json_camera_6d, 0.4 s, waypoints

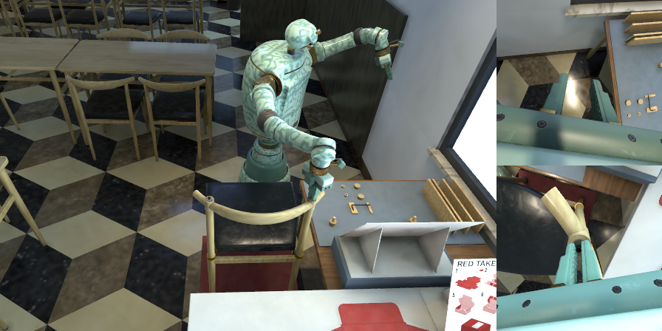R 237 108 1277, -5 76 64, 51 57 -64, 9. L 714 -452 1752, 44 77 46, -27 61 -75, 32. Base. Camera 1976, 5 -76 -65
{"right": {"position": [0.237, 0.108, 1.277], "rotation": [0.858, -0.300, 0.418, 0.512, 0.573, -0.640], "gripper": 0.009}, "left": {"position": [0.714, -0.452, 1.752], "rotation": [0.854, -0.206, -0.478, -0.273, 0.605, -0.748], "gripper": 0.032}, "base": [0.000, 0.000, 0.000]}

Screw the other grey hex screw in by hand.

{"right": {"position": [0.237, 0.107, 1.276], "rotation": [0.648, -0.465, 0.604, 0.760, 0.444, -0.474], "gripper": 0.019}, "left": {"position": [0.714, -0.452, 1.752], "rotation": [0.854, -0.206, -0.478, -0.273, 0.605, -0.748], "gripper": 0.032}, "base": [0.000, 0.000, 0.000]}
